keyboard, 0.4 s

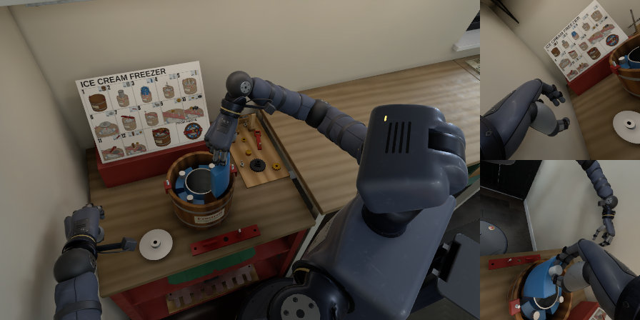R -6 724 582, -6 100 0, -37 -2 -93, 14, tips 15 31 124, 24 61 125, 6 60 125, -10 43 56, -22 42 51. L -322 767 372, -11 94 32, 31 34 -89, 32, tips 14 -24 124, 24 -70 125, 6 -71 125, -10 -40 66, -21 -39 60. Base. Camera 1063, 5 78 62, 100 -6 0

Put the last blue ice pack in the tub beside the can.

R> f37 w1 e1 j1 x14 L> x1
